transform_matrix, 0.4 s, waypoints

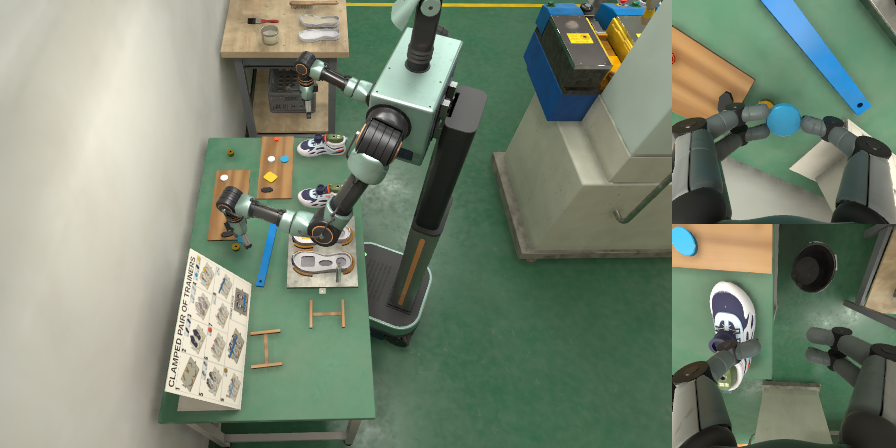R 518 -268 996, 0 0 -100, 50 -87 0, 45, tips 0 -32 132, 12 29 131, -12 29 130. L 483 380 952, -1 0 -100, -83 55 1, 29, tips 0 25 129, 12 -22 130, -12 -22 130. Base. Camera -110 1020 2323, 19 -51 -84, -93 -38 2
right matrix: 0.865 0.501 -0.002 0.518 0.501 -0.865 -0.001 -0.268 -0.003 0.000 -1.000 0.996; gripper: 0.045; thumb: 0.000 -0.032 0.132; index: 0.012 0.029 0.131; middle: -0.012 0.029 0.130
left matrix: -0.553 -0.833 -0.006 0.483 -0.833 0.553 0.001 0.380 0.002 0.005 -1.000 0.952; gripper: 0.029; thumb: 0.000 0.025 0.129; index: 0.012 -0.022 0.130; middle: -0.012 -0.022 0.130
base: 0.000 0.000 0.000

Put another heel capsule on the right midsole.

right matrix: 0.865 0.501 -0.002 0.518 0.501 -0.865 0.000 -0.268 -0.002 -0.001 -1.000 0.996; gripper: 0.044; thumb: 0.000 -0.032 0.130; index: 0.012 0.030 0.130; middle: -0.012 0.030 0.131
left matrix: -0.553 -0.833 -0.005 0.483 -0.833 0.553 0.001 0.380 0.002 0.005 -1.000 0.953; gripper: 0.015; thumb: 0.000 0.022 0.128; index: 0.012 -0.020 0.130; middle: -0.012 -0.020 0.130
base: -0.027 -0.019 0.227
